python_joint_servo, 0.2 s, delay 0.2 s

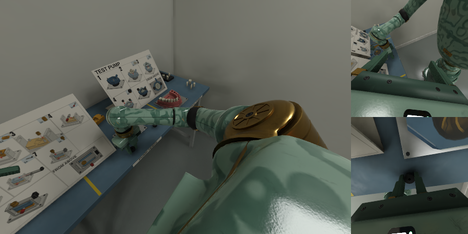R joints 46 37 -50 96 95 -120 -99, 467 -233 17, 0 0 -100, 6 -100 0, 25. L joints 55 37 -38 111 -95 95 -98, 382 53 279, -29 -84 -46, -81 47 -35, 110. Torso joints 371. Base. Camera 102 -68 552, 42 -59 -69, -82 -58 0
right.servo_j([0.807, 0.649, -0.875, 1.680, 1.649, -2.101, -1.733])
right.gripper.move(0.025)
left.servo_j([0.951, 0.638, -0.669, 1.942, -1.665, 1.662, -1.715])
left.gripper.move(0.110)
torso.move(0.371)
base.move(0.000, 0.000, 0.000)

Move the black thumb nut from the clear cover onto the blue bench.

right.servo_j([0.807, 0.650, -0.875, 1.680, 1.650, -2.101, -1.734])
right.gripper.move(0.038)
